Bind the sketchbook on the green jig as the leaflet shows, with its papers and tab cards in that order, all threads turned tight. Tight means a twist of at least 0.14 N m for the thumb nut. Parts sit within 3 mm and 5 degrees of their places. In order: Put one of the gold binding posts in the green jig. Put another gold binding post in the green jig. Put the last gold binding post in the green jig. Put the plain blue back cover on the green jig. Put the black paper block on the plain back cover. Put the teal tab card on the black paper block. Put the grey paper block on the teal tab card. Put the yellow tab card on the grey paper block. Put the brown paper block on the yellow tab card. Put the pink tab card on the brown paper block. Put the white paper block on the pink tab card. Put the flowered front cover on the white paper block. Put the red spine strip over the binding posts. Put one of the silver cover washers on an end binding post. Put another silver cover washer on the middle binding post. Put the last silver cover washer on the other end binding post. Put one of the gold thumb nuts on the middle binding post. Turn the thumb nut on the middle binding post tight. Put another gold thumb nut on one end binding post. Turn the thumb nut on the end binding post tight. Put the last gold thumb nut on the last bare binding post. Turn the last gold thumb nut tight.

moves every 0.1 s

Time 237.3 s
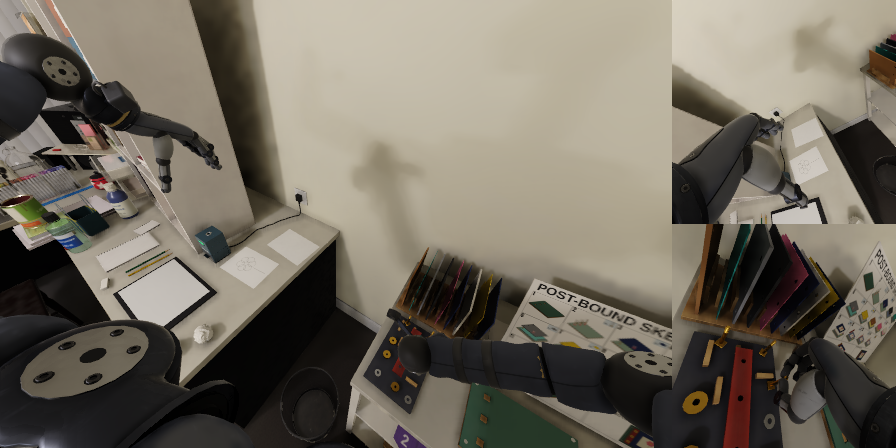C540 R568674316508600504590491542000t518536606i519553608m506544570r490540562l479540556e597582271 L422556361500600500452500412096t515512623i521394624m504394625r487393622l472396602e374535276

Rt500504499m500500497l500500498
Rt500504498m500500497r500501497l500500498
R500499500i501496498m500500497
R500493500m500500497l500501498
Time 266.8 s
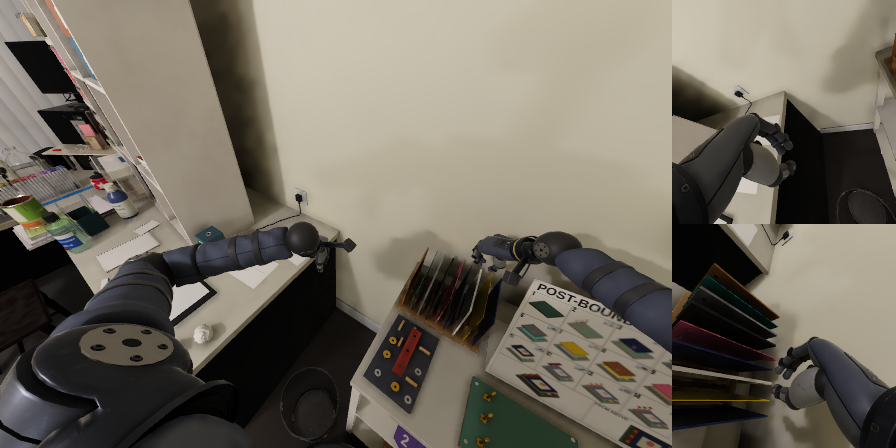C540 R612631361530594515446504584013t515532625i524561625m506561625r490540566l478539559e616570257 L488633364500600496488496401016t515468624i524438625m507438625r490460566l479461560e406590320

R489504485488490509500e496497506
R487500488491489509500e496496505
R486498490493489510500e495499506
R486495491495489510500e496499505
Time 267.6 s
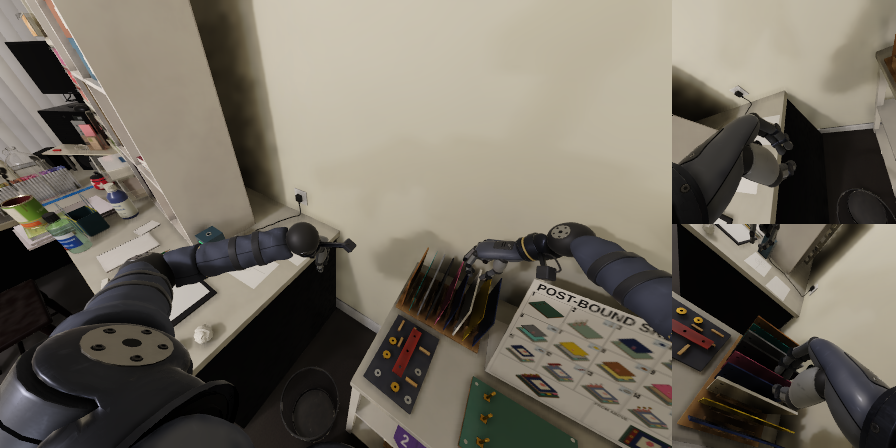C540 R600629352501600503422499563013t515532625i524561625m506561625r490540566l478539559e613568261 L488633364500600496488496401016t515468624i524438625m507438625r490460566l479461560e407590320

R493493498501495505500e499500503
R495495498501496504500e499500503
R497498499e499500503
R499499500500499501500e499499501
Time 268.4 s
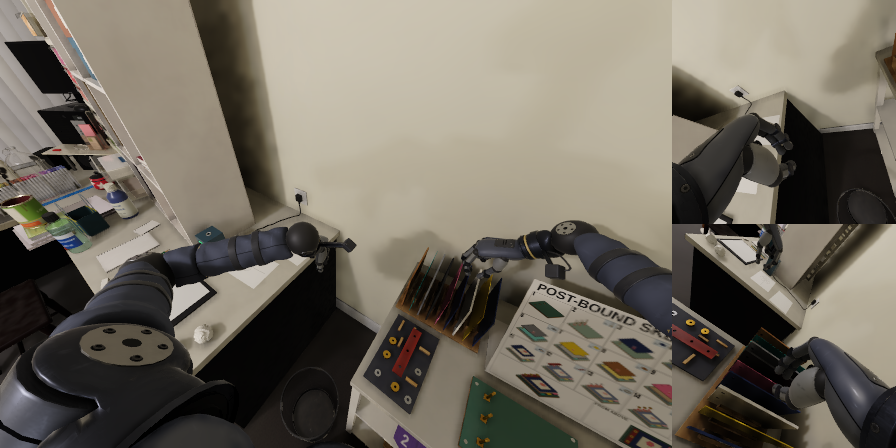C540 R597627352494600504419493558013t515532625i524561625m506561625r490540566l478539559e613568262 L488633364500600496488496401016t515468624i524438625m507438625r490460566l479461560e407590320

R500515500 L514505493501498496500
R501523501 L527508487502497493500
R502527502 L538510481504496491500e522523500
R501528501 L545509475505496488500e526527498
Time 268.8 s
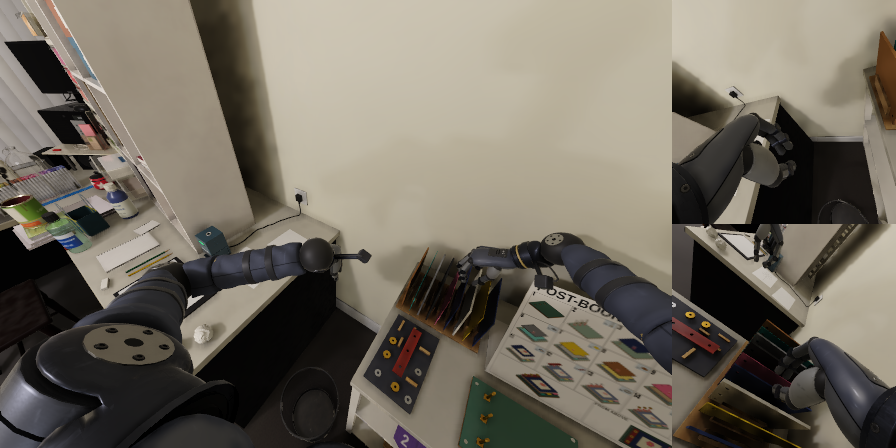C540 R598637352494600504419493558013t515532625i524561625m506561625r490540566l478539559e610573263 L502637357512599501493502400016t515468624i524438625m507438625r490460566l478461560e413597320

R501526501 L548506472505496486500e528530494
R500520500 L548503469504496484500e529530491
R500513500t500505500i500497500m500497500 L546499468504496483500
R500507499i500496500m500496500 L544495466503497482500
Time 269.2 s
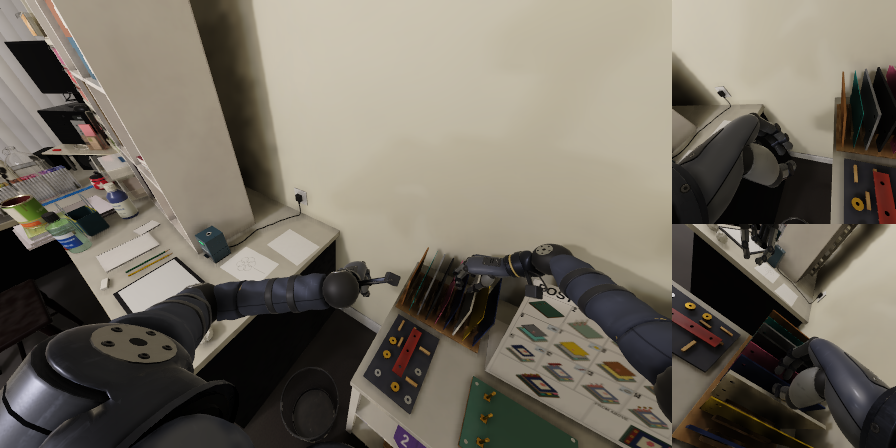C540 R598645352494600504419493558010t515534625i524560625m506560625r490540566l478539559e606577266 L524637344535593509500509400016t515468624i524438625m507438625r490460566l478461560e426610317

Rt500506500i500496500m500496500 L543491465502498482500
Rt500505500i500496500m500496500 L541487464502498481500e527523483
Rt500505500i500496500m500496500 L538484463501498480500e525520482
Rt500505500i500495500m500496500 L536481462500499480500e524519480
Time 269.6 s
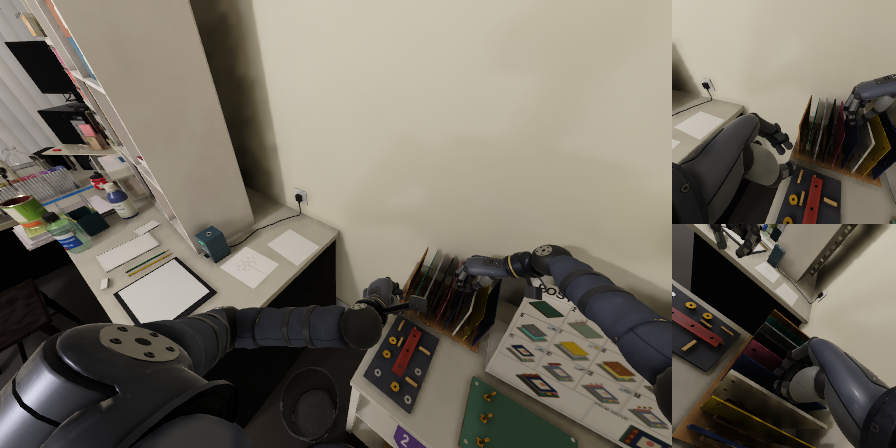C540 R598645352494600504419493558001t515539625i524555625m506555625r490540566l478539559e606578265 L542630328560579512506510401016t515468624i524438625m507438625r490460566l478461560e437621309

R500500500t500501499i500495500m500501500 L533479461499500479500e523519477
Rt500508497i499498499m500498499r500500499 L530476460498500479500e521517476
Rt501515494i498495497m499495497r500500497l501501498 L527474460498500479500e521515475
Rt502521492i497493496m499491496 L523474462497500479500e518513476
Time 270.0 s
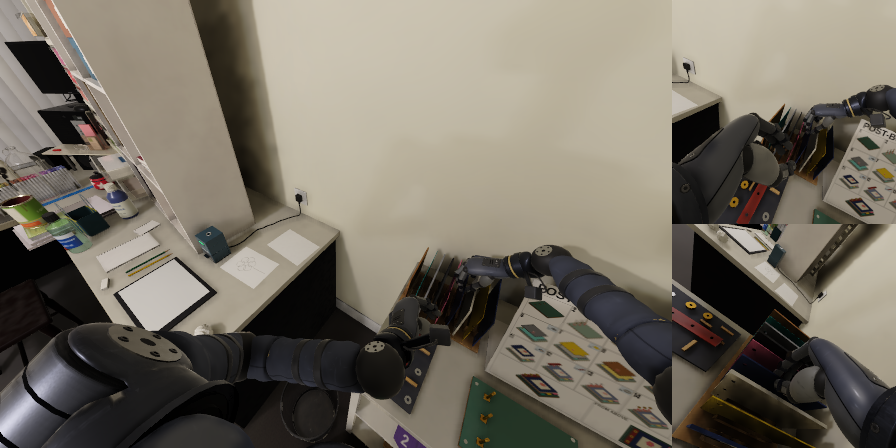C540 R598645352494600504419493558000t515541624i524555625m506555625r490540564l479540558e606578266 L556619311582556510509505401016t515468624i524438625m507438625r490460566l479461560e448629298

Ri498491496r500500497l501501497 L519475466497501481500
Rt502518493r500500497 L513481475497501486500
Rl500500498 L507489485498501492500
Rr500500497l500500498 L503495494499500496500
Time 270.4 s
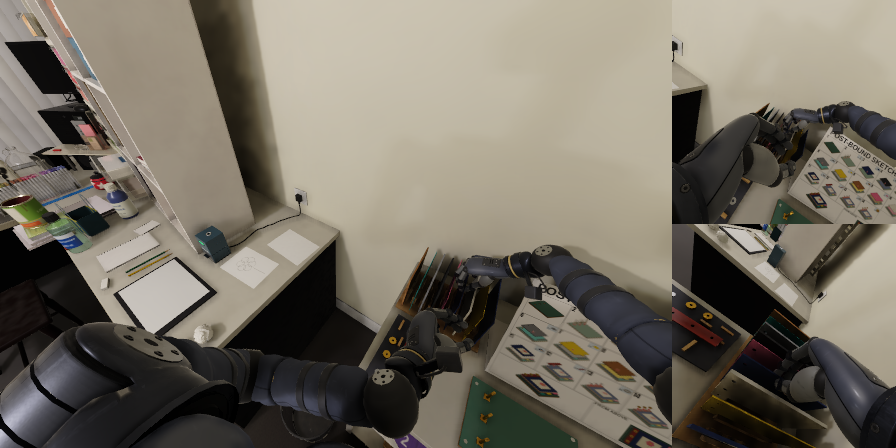C540 R598645352494600504419493558000t515542624i524554625m506555625r491540561l479540555e606578266 L561611302591541508509500400016t515468624i524438625m507438625r490460566l479461560e453632291

L501498498
Rr499500497l500501498
hold
R500498500r500501498l500501498
R500492500
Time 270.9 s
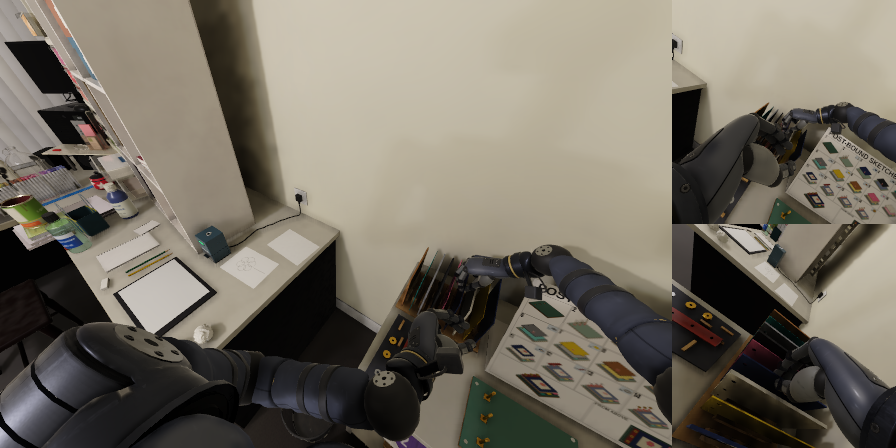C540 R598645352494600504419493558000t515542624i524554625m506555625r490540558l478541553e606578265 L562610301591540508509499400016t515468624i524438625m507438625r490460566l478461560e453632290

R500483500
R499470500r500501499l500501498
R499459500e513477495
R499449499e514472494
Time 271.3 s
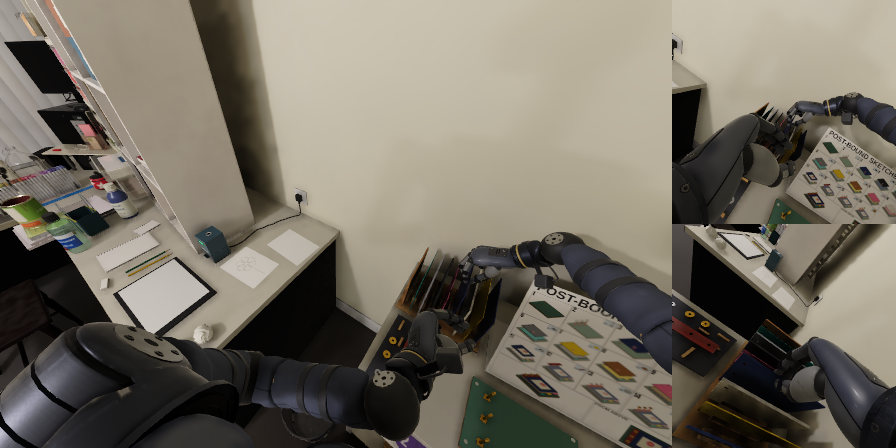C540 R598635352495600504419493558000t515542624i524554625m506555625r490542557l478542551e610571263 L562611301591540508509499400016t515468624i524438625m507438625r490460566l478461560e453632290

R499444498m500491495r499501499e513470493
R499440498e510470495
R499441496499501501500e508470494
R501451486498507503500e517475480 Le500500502
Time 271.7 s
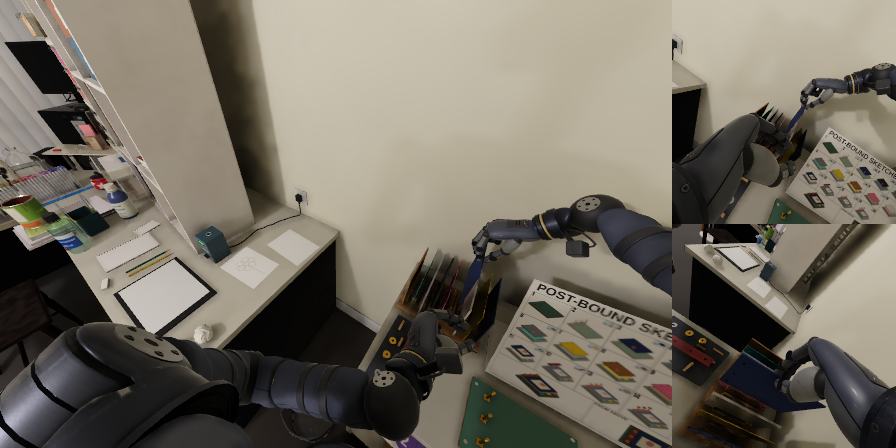C540 R597608351494600504419493558000t515542624i524554625m507555625r490543556l478542550e615559260 L562611301591540508509499400016t515468624i524438625m507438625r490460566l478461560e453632290

R504465475497514505500e525482464
R507482466496519507500e528490455
R508494461495522509500e527495448
R507501458495523509500e523496446 Le499500500
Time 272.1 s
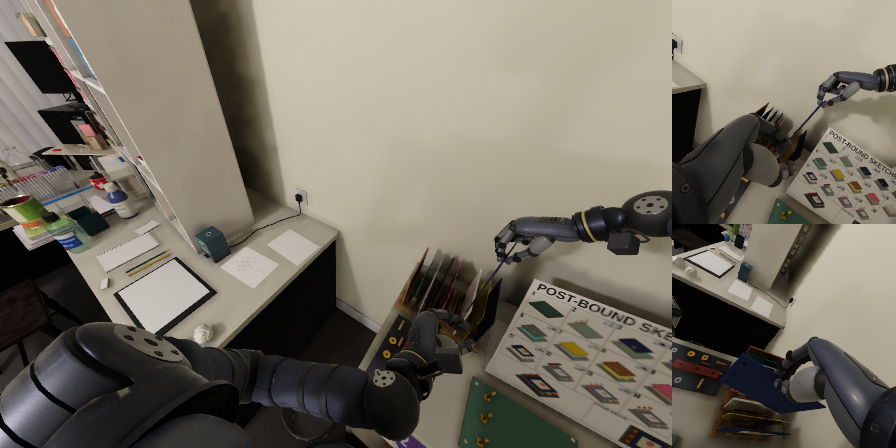C540 R599599338485599501438490578000t515542624i524554625m507555625r490543556l478542550e627553241 L562611301591540508509500400016t515468624i524438625m507438625r490460566l478461560e453632291

R504501458495523509500e518493447
R501502456495523509500
R499500455495523509500
R496501455495522508500
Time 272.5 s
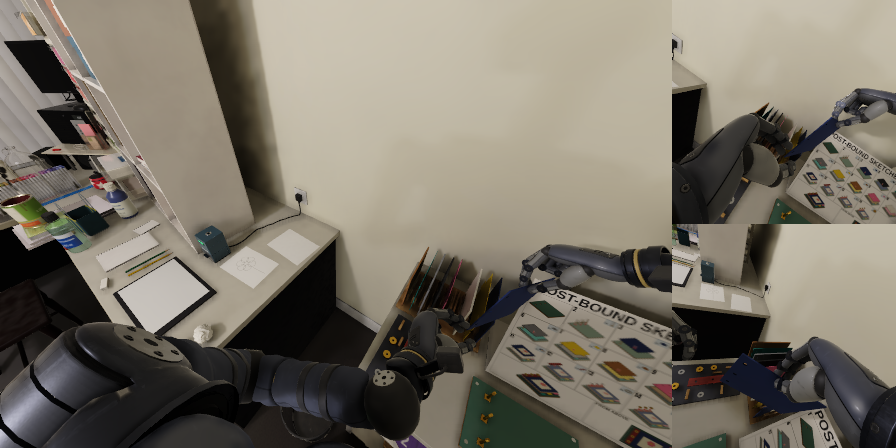C540 R600598318473596502471490595000t515542624i524554625m507555625r490543556l478542550e633550217 L562610301591540508509499400016t515468624i524438625m507438625r490460566l479461560e453632290

R495500458496519507500
R496501469497514506500
R497501482497508504500
R498500493498504502500
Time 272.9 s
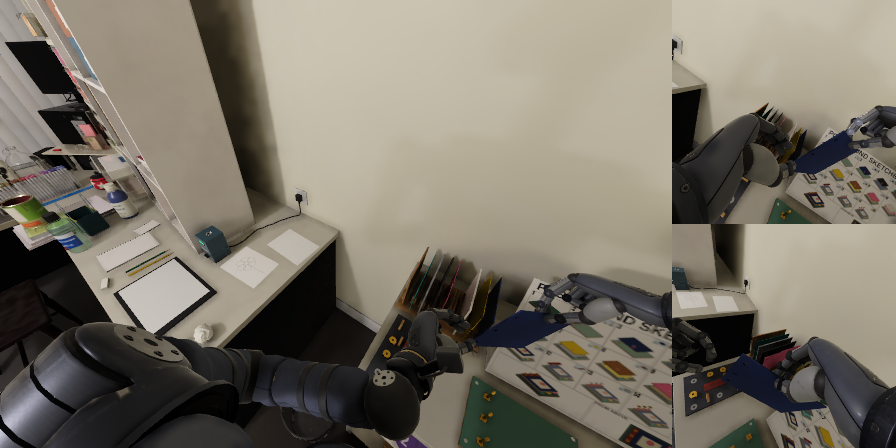C540 R599598305466594504493493600000t515542624i524554625m507554625r490543556l478542550e633550201 L562610301591540508509500400016t515468624i524438625m507438625r490460566l479461560e453632291

hold
R500500500t503517493
hold
L501500499
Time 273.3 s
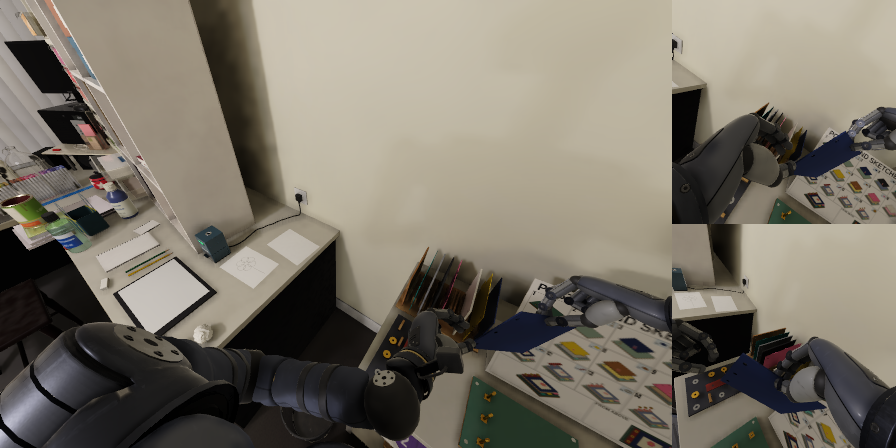C540 R598598304465594504495494600000t515542624i524554625m507554625r490543556l478542550e633550200 L562610301591540508509500400016t515468624i524438625m507438625r490460566l478461560e453632291

L506503500501500500500
L513506501501501501500
L519508502501501501500
L522509502501500501500
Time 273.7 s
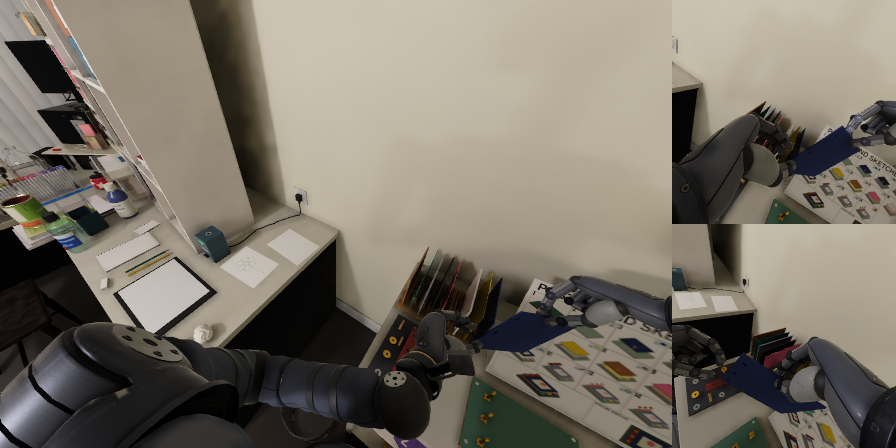C540 R598598304465594504495494600000t516542624i524554625m507554625r490543556l478542550e633550200 L566612301591541507508501400016t515468624i524438625m507438625r490460566l479461560e457632290

L519508501501500501500e514497501
L513506501
L506504501
hold
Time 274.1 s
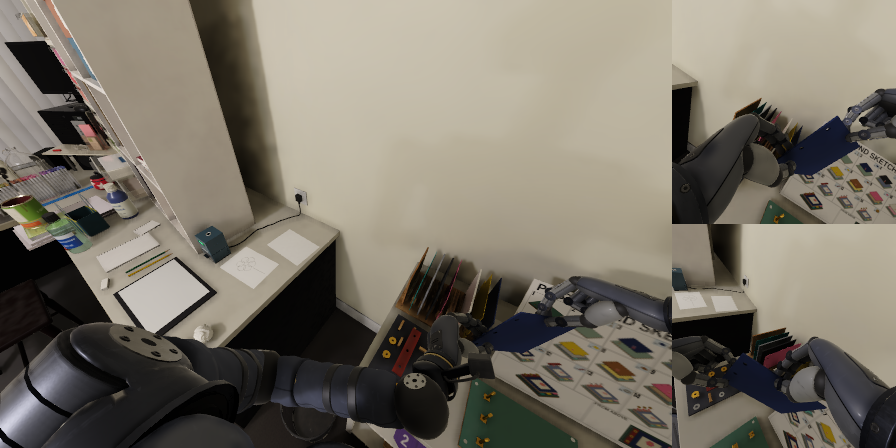C540 R598599304465594504494494600000t516542624i524554625m507554625r490543556l478542550e633550200 L573616302590542508508502400016t515468624i524438625m507438625r490460566l478461560e461632290

L500499500
Lt500496500i500504500m500505500
Li500505500
Lt500496500i500505500m500506500
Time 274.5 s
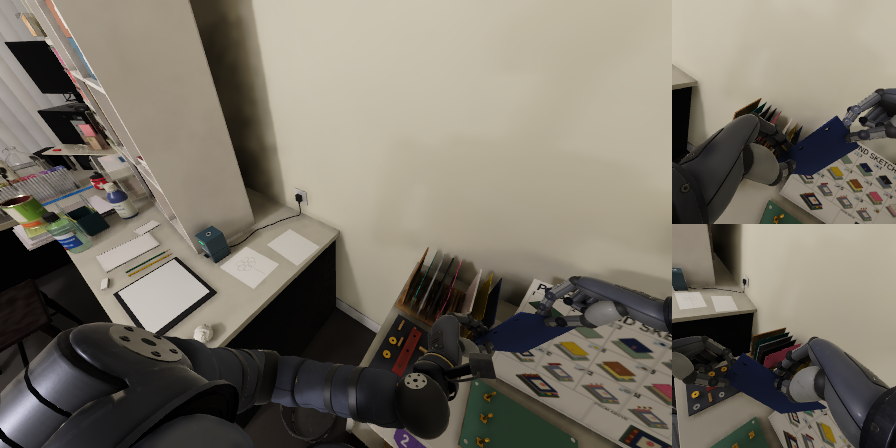C540 R598599304465594504494494600000t516542624i524554625m507554625r490543556l478542550e633550200 L573616302590542508508502400010t515466624i524441626m507442626r490460566l478461560e461632290

Lt500496500i500506500m500506500
Lt500496500i500505500m500506500
Lt500496500i500506500m500505500
Lm500502499
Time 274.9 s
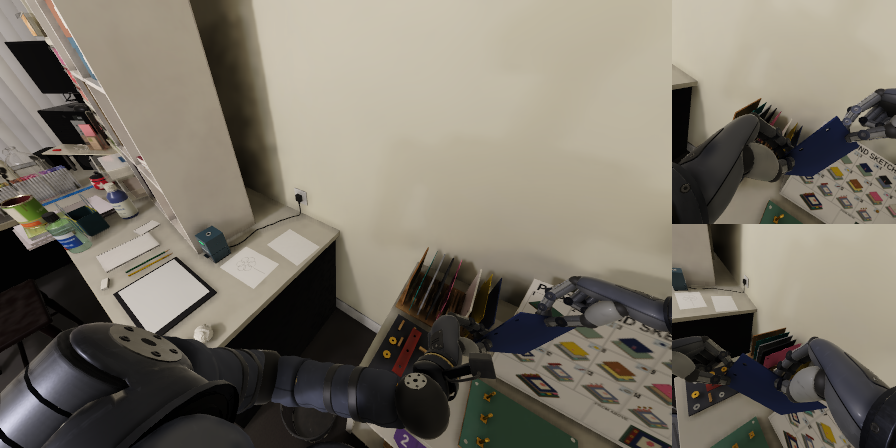C540 R598599304465594504494494600000t516542624i524554625m507554625r490543556l478542550e633550200 L573616302590542508508502400001t515463625i524446626m507447626r490460566l478461560e462632290

Lt500494498i499503499m499504498r500500499l500500499
Lt501486495i498505497m499506496r500500497l501500497
Lt502481492i498508496m499509495
Lt502483493i498508496r500500497
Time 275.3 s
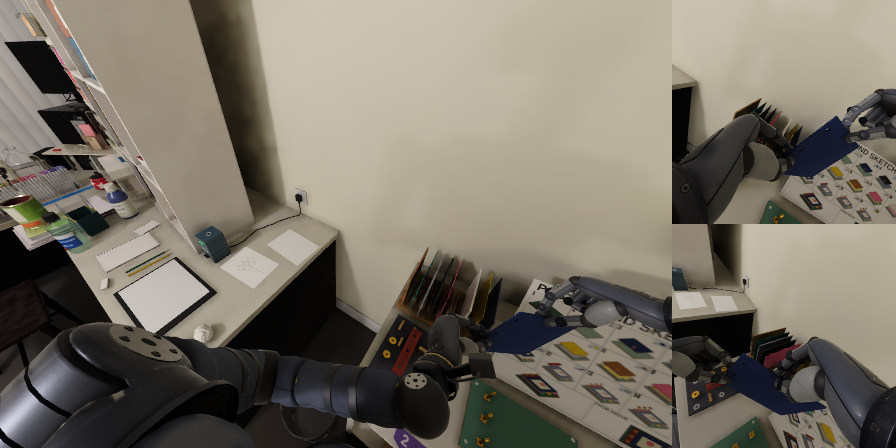C540 R598599304465594504494494600000t516542624i524554625m507554625r490543556l478542550e633550200 L573616302591542508508502400000t515461624i524447625m506448625r490460564l479461557e461632290

Lt502482493i498509496m499510495r500500497l501500498
L500500498497499499500l501500498
Rt502513495i498493497m499493496 L500500495494497499500r500500497l500500498
Rt501504499i499498499m500498499 L500499492492496498500r500500497l500500498
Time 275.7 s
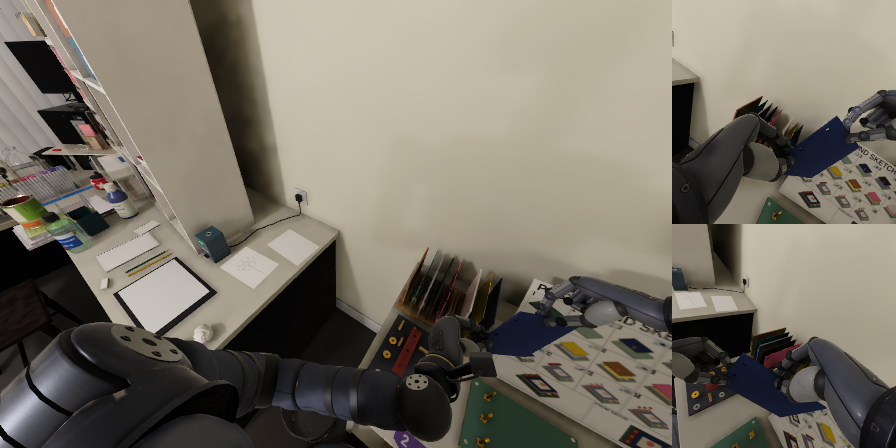C540 R598599304465594504494494600000t516542624i524554625m507554625r490543556l478542550e633550200 L573616301591541508510497401000t515461624i524448625m507448625r490460561l479461555e463632288

Rt500499500i500501500m500501500 L501499490490496497500
Rt500498500i500502500m500502500 L501499489488496497500m499509496r500499497l500499498
Rt500497500i500503500m500503500 L500501489488495498500
Rt500496500i500504500m500504500 L499509486487495498500e505504481
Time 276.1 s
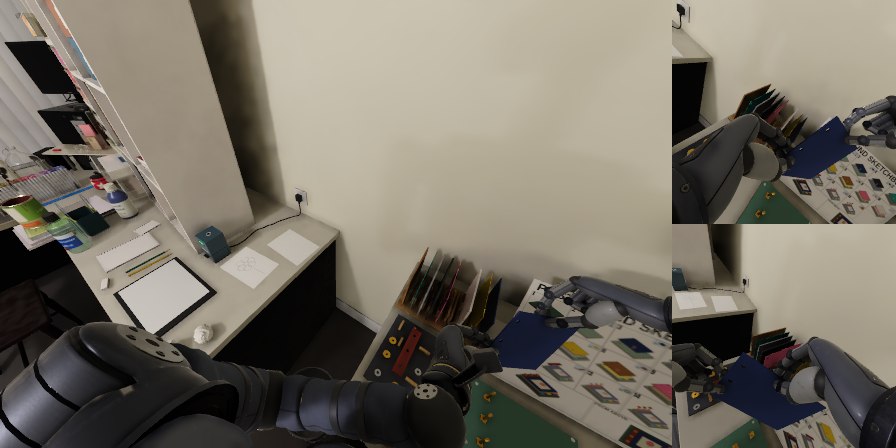C540 R598599304465594504494494600003t516539624i524557625m507557625r490543556l478542550e633550200 L574616297592539507516480403000t516461624i524448625m507449625r490460558l478460553e466634280

Rt500492500i500506500m500506500r500500503l500498503 L498517483485497499500r500499499l500499499e499504481
Ri500504500m499504500r500499504l500499503 L501521487484501500500e496503486
Rr500498507l500499504 L505522494483504500500e495501495
Rr500499504l500499503 L506523498483506500500r500499499l500499499e495501501
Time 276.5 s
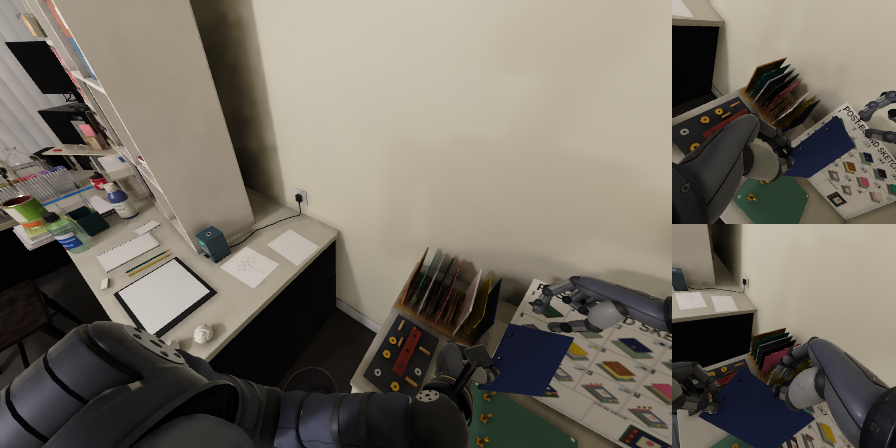C540 R598599304465594504494494600015t515532624i524562625m506562625r490541560l478541554e633550200 L575624291592539498516457411000t516461624i524448625m507449625r490459557l478459552e465635275

Rr500501504l501498504 L507523499483507500500e495501503
Rr500500502 L507523498483507500500e497500504
R500500500500499499500r500500502l501499503 L507521497483507501500t501482493r499499499
R499505500500497498500 L507519496483507501500
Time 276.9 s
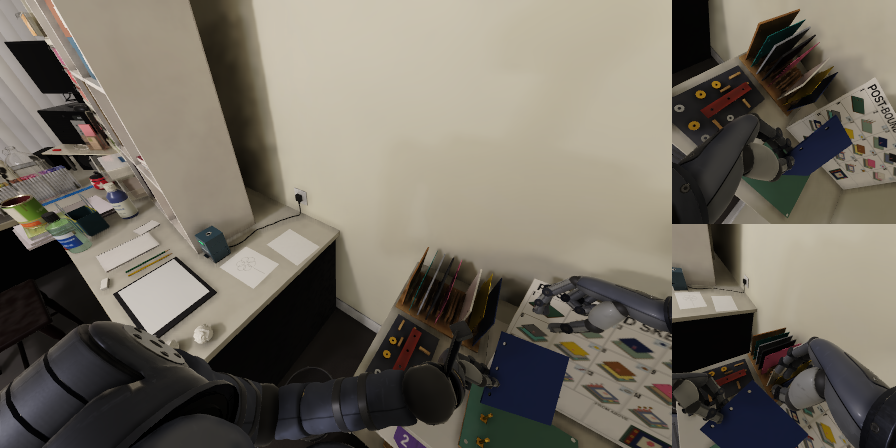C540 R598599304465594504494494600016t515531624i524562625m506562625r490541564l478539558e633550200 L578634289591536478508436424000t516461624i524448625m507449625r490458556l478458551e464635276

R498511501501495497500r500499501l500500502 L506518495483506500500
R498519501501492495500r500499501 L506517495483505500500
R498525502501490493500 L505516494482505501500e502498507
R497527502501489492500r500500501 L505514493482505501500e501496517
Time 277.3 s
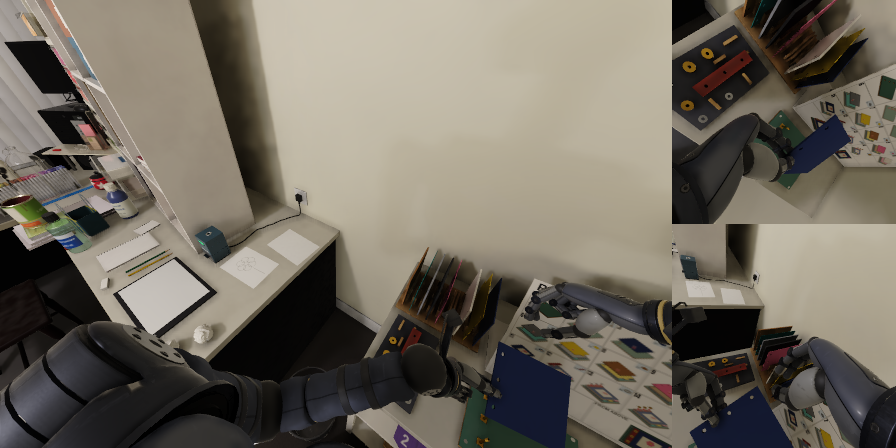C540 R598606304472596501482493598016t515531624i524562625m506562625r490540566l478539559e634552203 L580641286588529462503418443000t516461624i524448625m507449625r489457556l478458551e464635278

R497527502501488492500 L505514493483505501500e500496518
R497526502501488492500 L505514493483505500500e502497511
R497526502502488492500 L505514493482505500500
R497527501502489492500e500504513 L505515492482505501500
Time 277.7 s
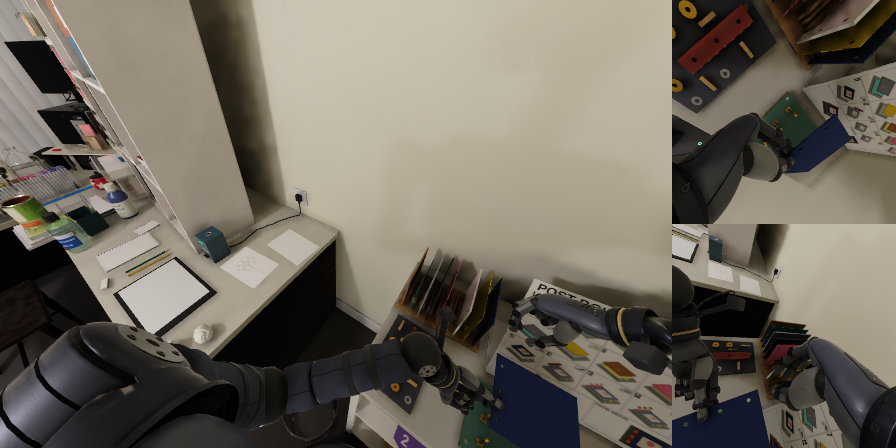C540 R597617305483598499466495594016t515531624i524562625m506562625r490540566l478539560e634555208 L582647283585519451500407464000t516461624i524448625m507449625r489457556l478458551e465634282

R497527501501489492500 L506515492483505501500
R497526502501488492500 L506516492483505501500
R497526501501489492500 L505519493483504501500
R497520501501491494500 L503524495488503500500
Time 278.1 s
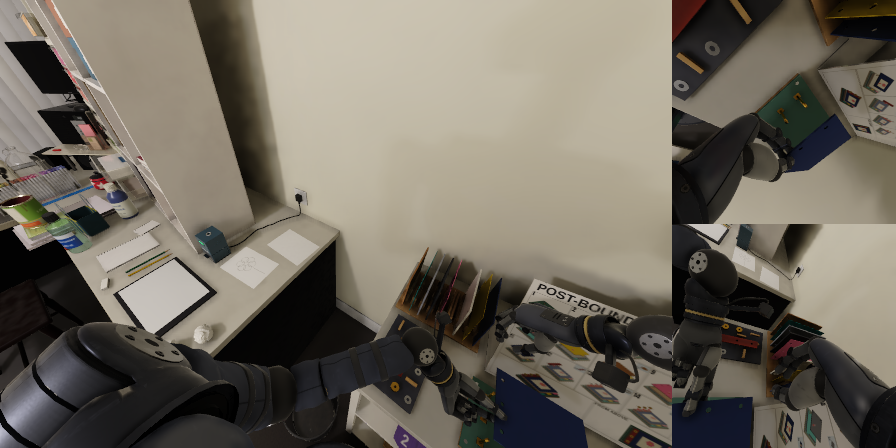C540 R596631306496600499448499585016t515531624i524562625m506562625r490540566l478539560e633558214 L585655279580504441500400493000t516461624i524448625m507449625r489457556l478458551e469633282

R498513501501494496500 L501529497493502500500e503499504
R499506500501497498500 L500526498e500498510
L500520500e500498507
R500500500 L499511501
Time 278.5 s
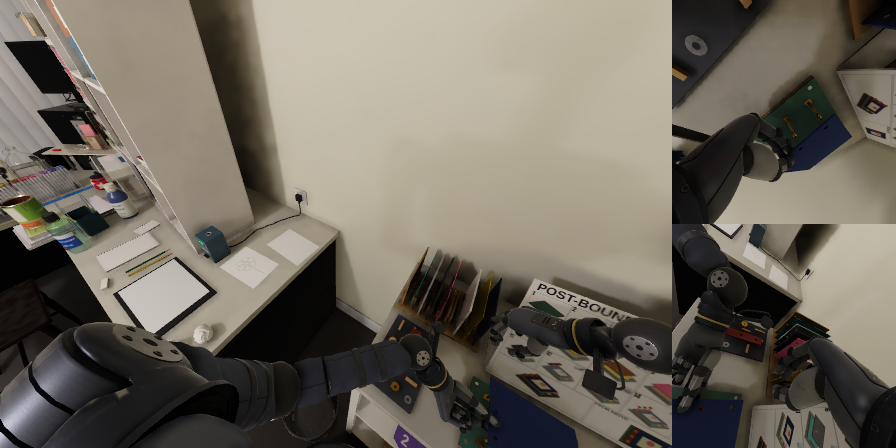C540 R596634306500600500443500582016t515531624i524562625m506562625r490540566l478539560e633559216 L586665278579500439500400500000t516461624i524448625m507449625r489457556l478458551e470632284

hold
hold
L500500499
hold
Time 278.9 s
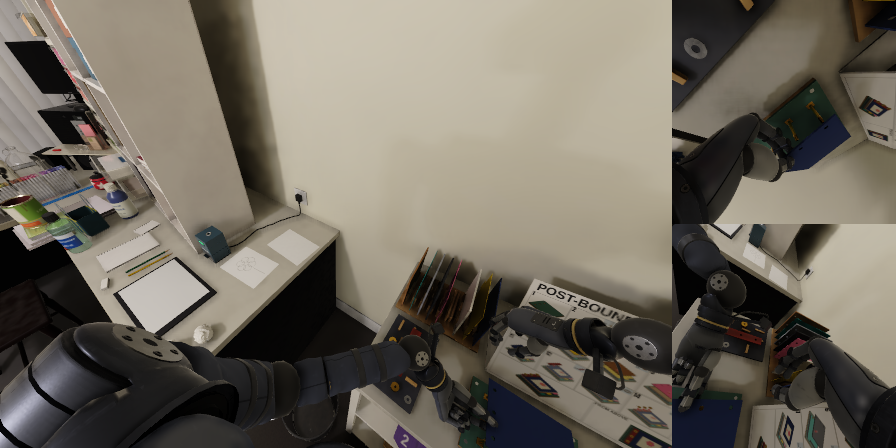C540 R596634306500600500443500582016t515531624i524562625m506562625r490540566l478539560e633559216 L586666278579501439500400499000t516461624i524448625m507449625r489457556l478458551e470632285

L500500500501502498500
L501501501503504498500
L501502501506504500500
L501501500508503503500
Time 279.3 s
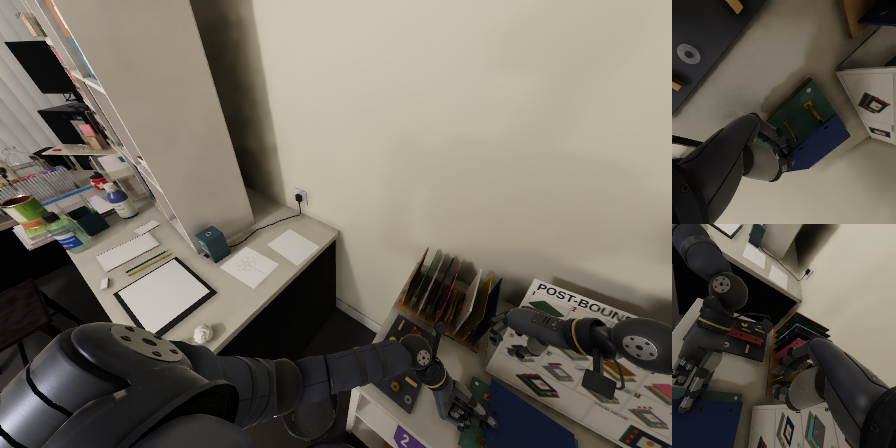C540 R596634306500600500443500582016t515531624i524562625m506562625r490540566l478539560e633559216 L586667278577503436499400494000t516461624i524448625m507449625r489457556l478458551e471632286

L500500500509502508500
L500499499509501513500
L501498499510500514500e513491514
L502499500510500513500e514488519
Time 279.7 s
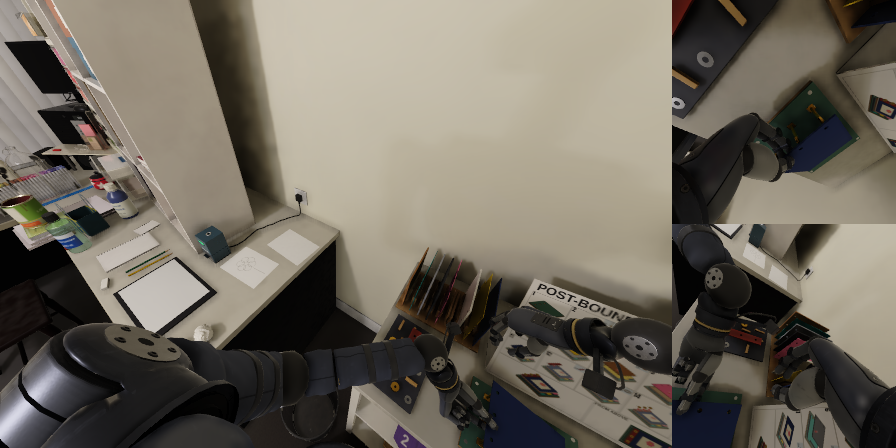C540 R596634306500600500443500582016t515531624i524562625m506562625r490540566l478539560e633559216 L586668278574521436513402483000t516461624i524448625m507449625r489457556l478458551e475629290

L501500500507500510500e512489517
L500500500505500507500
R499500500
hold
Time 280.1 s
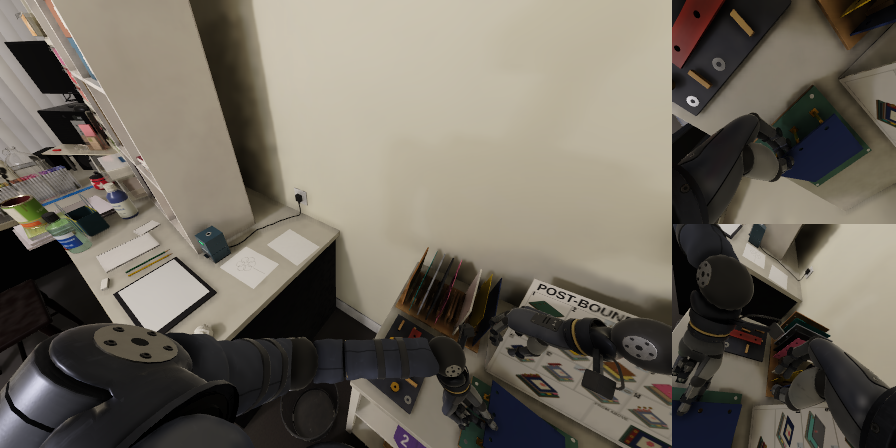C540 R596634306500600500443500582016t515531624i524562625m506562625r490540566l478539560e633559216 L586668278570537439526407473000t515461624i524448625m507449626r489457556l478458551e478626294

Li498508497r500499500
hold
R500500501t500501500
R499500506500498500500t500505498i499498499m500498499r500500499l501500499
R497500514501497500500t500501500i499500500m500501500r501500500l501500500 L499501501500500501500
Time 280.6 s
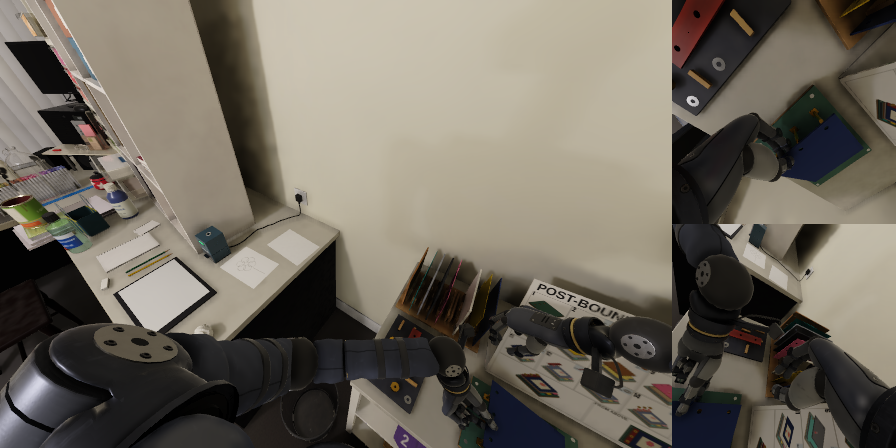C540 R596634307500600500442500582014t516532624i524562625m506562625r490540566l478539559e633559218 L586668278570537439525407473000t515461624i524448625m507449626r490457556l478458551e478626295

R494500527501495500500t500504499i499498500m500498500r500500499 L499503501501500502500e501497506
R491501538501492500500t500508498i500496499m500496499r500500497l500501498 L500504501502500502500e503495509
R490501544502491500500t501515495i499493498m500493497l501500497 L500504501503500503500e505494508
R490501545502491501500t500496501i501501500m500501500r500500501l500500501 L500503500503500505500e508492508
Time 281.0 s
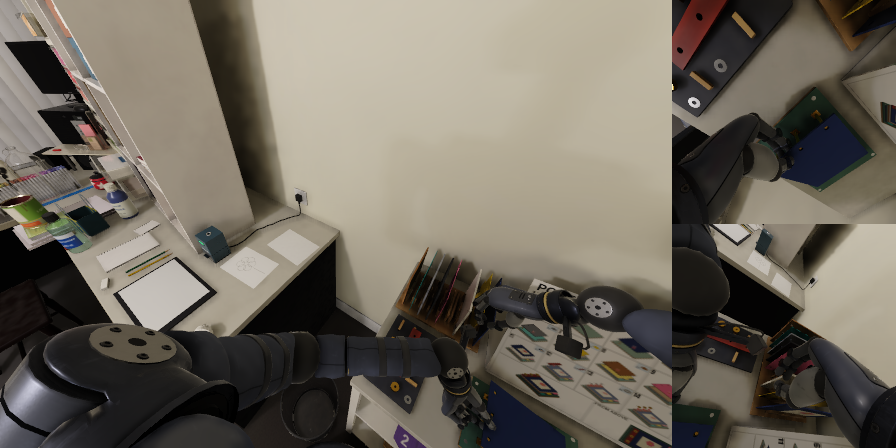C540 R593635322499600502434498575002t516541622i523558624m506558624r490540563l479539558e630563232 L586670278569541440529409470000t515461624i524448625m507449626r490457556l478458551e480624297

R490500545502491501500t499492503m500503502r500500502l500500502 L500501499505500508500e514489510
R490501545503491500500l500500502 L501500498507500510500e519485512
R490501546503491500500r500500501 L501500499506500509500
R491501546502491501500t500499500i500500501 L500501500504500506500e512490506
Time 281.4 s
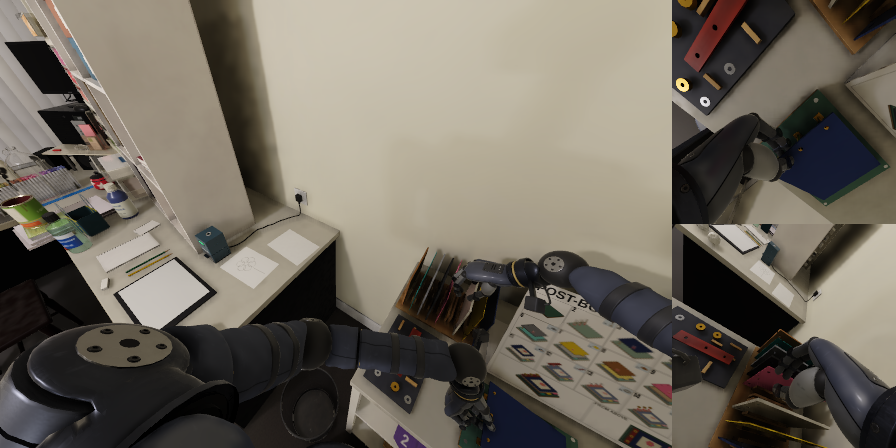C540 R588635342498600505424495565013t515533625i524561625m506561626r490540566l479539559e620569251 L586671278563555444540416463000t515460624i524447625m507448626r490457556l478458551e486619301

R493504544502492500500 L500500500502500503500
R495507540502494500500 L500499501501500501500
R498509528
R502508517
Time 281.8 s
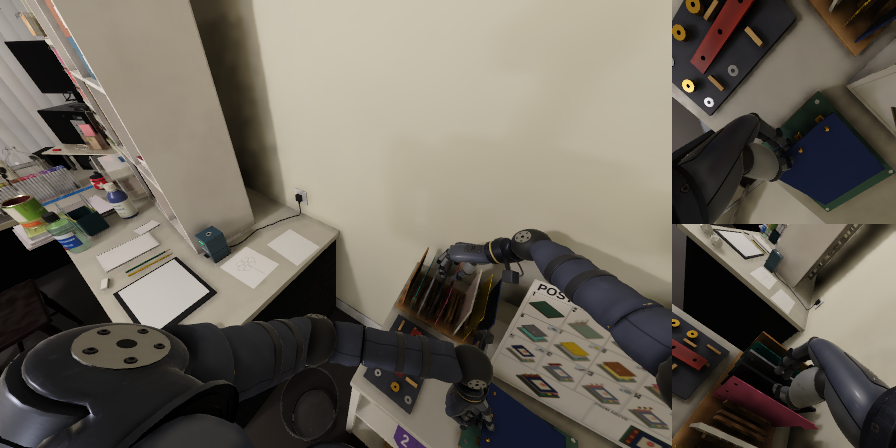C540 R585638359496600506418493557013t515533624i524561626m506561626r490540566l479539559e604574268 L586671278561557445542418461000t515460624i524447625m507448626r490457556l478458551e488618302

R503504507 L500500499
R502501501
hold
Lm498510494
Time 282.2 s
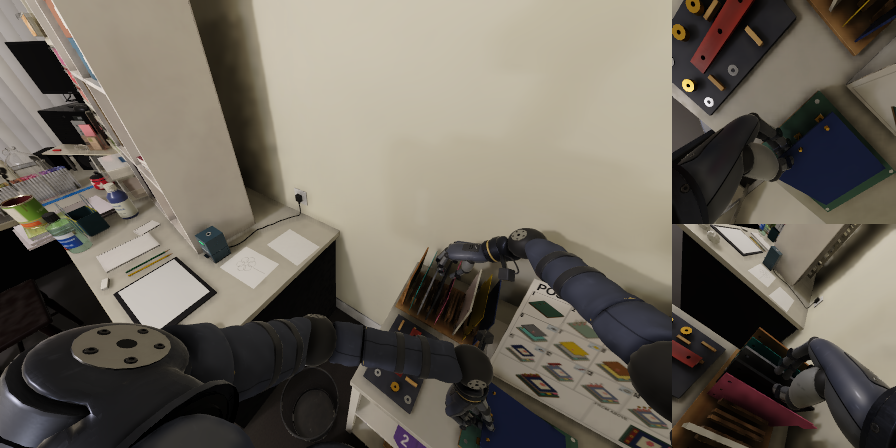C540 R586639361496600507418493557013t515533624i524561626m506561626r490540566l479539559e601575271 L586671278561557445542418461000t515460624i524447625m507448626r490457556l478458551e488618302

R500501500 Lt501487495i498507497m499508495
R500506500 L500502500t500496499i499502500m500503499
R500512499 L500503499t500501500i500499500m501499500e502497504
R499514499501499499500 L501503499500500501500t500502500i500498500m500498500e504494506
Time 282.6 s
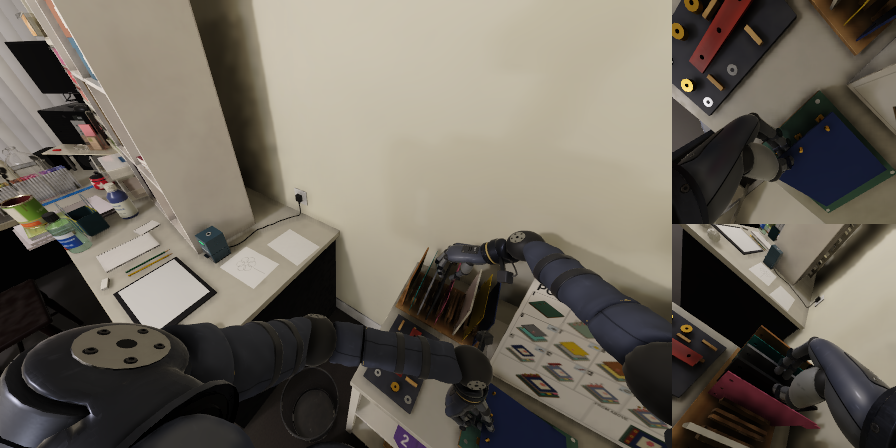C540 R586642361496600507418493557013t515533624i524561626m506561626r490540566l479539559e600576271 L586672278561557445542418461000t515461624i524446626m507447627r490457556l478458551e488617303

R500512500t500504500i500495500m500495500 L500502500501500502500t500503500i500497500m500497500e505493506
R500508500500500500500t500505500i500494500m500494500 L498500500502500503500t500504500i500496500m500496500e505493506
Rt500505500i500493500m500494500 L496497502503500504500t500510500i500491499m500489499r500502504l501502503e505492507
Rt500505500i500493500m500495500 L494497503504500505500t500507500i500493499m500491498r500501503l501503504e505491507
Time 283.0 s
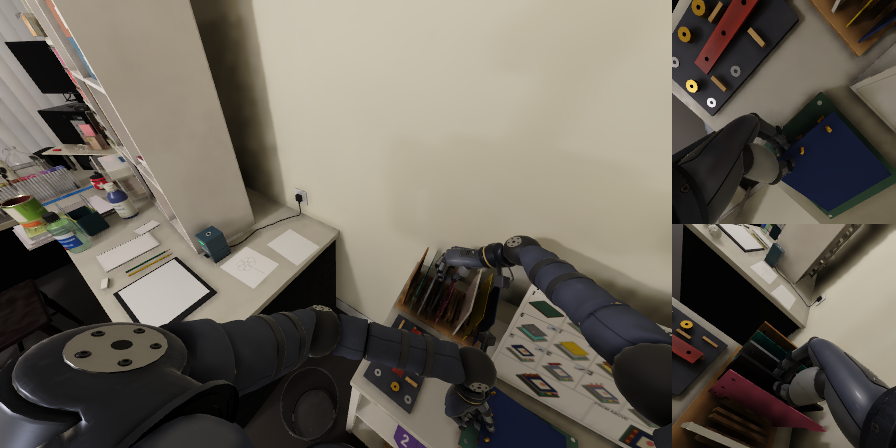C540 R586645361497600508418493557003t515537625i524555626m506555626r490540566l479539559e599578272 L585672278559561447546421459010t515466624i524441626m507441626r490457556l478458551e490614306

Rt500501499i499498499m500499499 L495498504504500504500t500504500m500495499r500502507l500501504e505491507
Rt501508497i498496498m500497498r500500499l500500499 L496500502504500504500r500500504l500501502
Rt502516494i498494497m500495497r500500497l500500497 L498501501503500503500r500500503l500500502
Rt502519492i498491496m499493496l501500497 L501501500502500502500r500500502
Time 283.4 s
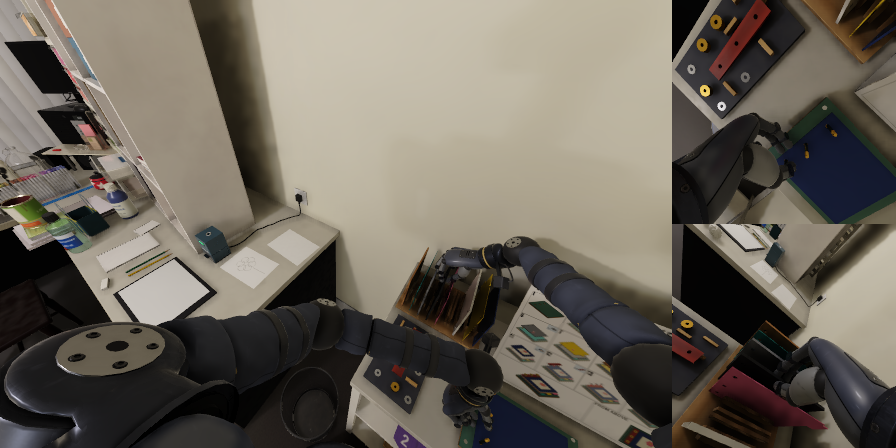C540 R586645361497600507418493557001t515538624i523554626m506554625r490540565l479539558e598578271 L583672279555567451550426455019t515470624i524436625m507436625r490459562l478460556e492611307

Rt502518493r500500497 L502502500501500502500r500500502l501500502
Ri498490496m499492496r500500497l501501498 L503504500r500500502
Rl500500498 L503505500r500500502l501500502
Rr500500497l500500498 L503505499
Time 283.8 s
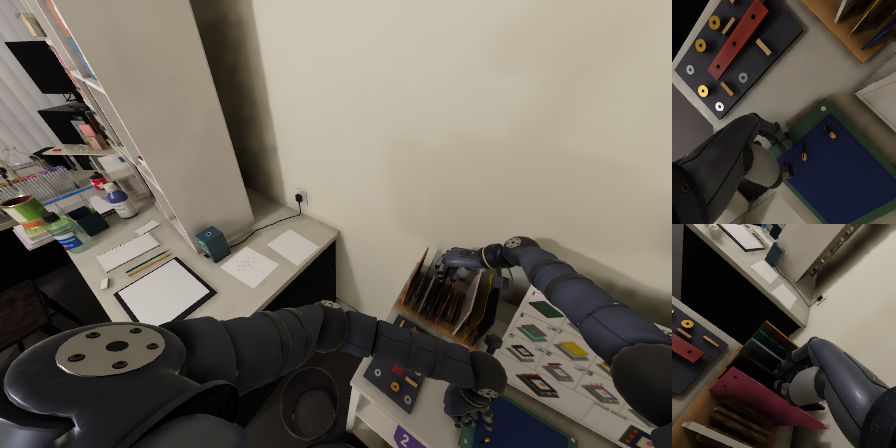C540 R586645361497600507418493557000t515539624i524554625m506554625r490540562l479540556e598578271 L584673280554569451551428454019t515470624i524436625m507436625r490459564l478460557e494611306

Rr500500497l500500498 L502504499r500501501l500500502
L501502500r500501501
Rr500501497l500501498
hold
Lm500498500
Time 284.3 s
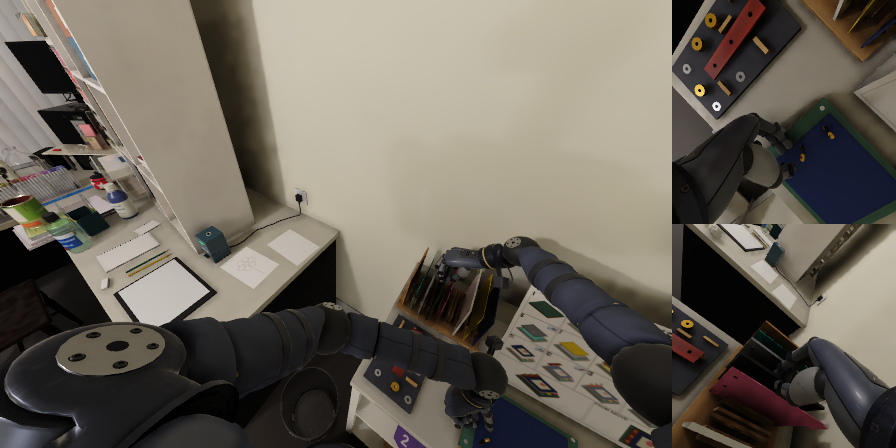C540 R586645361497600507418493557000t515539624i524553625m506554625r490541557l479540552e598578271 L585675279554569451551428454018t515470624i524436625m507437625r490460566l478461560e495611305

Rr499501499l500501499
R500498500 L500500500
R500491500 L495495503m499497501
R500482500r500502499l500501499 L490487507501500500500
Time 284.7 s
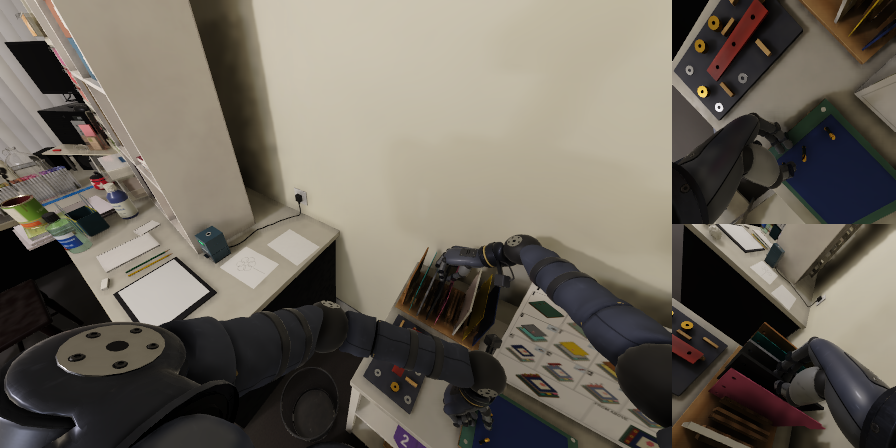C540 R586643361497600507418493557000t515539624i524553625m506554625r490542557l478541551e599578271 L583673280554569452552428454019t515470624i524436625m506435625r490460566l478461560e494611306

R500470500e513481496 L485476512504501498500m500500501
R499460499e516475494 L481467514508502496500t500501500i499499500m501500500
R499449499e515472494 L481460514515503492500t500496499i499502500m500503499r500500499l501500499e480487528
R498443498e513470495 L484455512522505489500t500499500m500502499r501500500l501500500e482490521
